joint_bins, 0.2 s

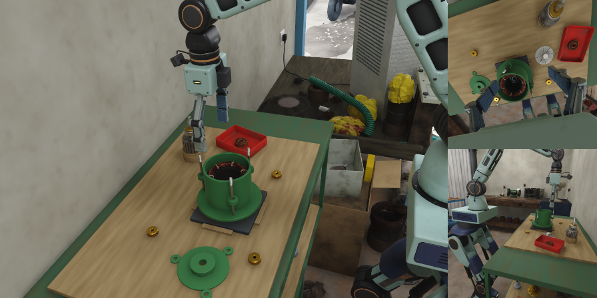R joints -18 26 -18 88 9 67 -2, 549 44 196, 0 0 -100, 1 -100 0, 121. Torso joints 375. Base. Camera 203 735 683, 35 -75 -57, -92 -37 -7

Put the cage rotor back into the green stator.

144 146 128 98 133 141 115 160 128 128 128 128
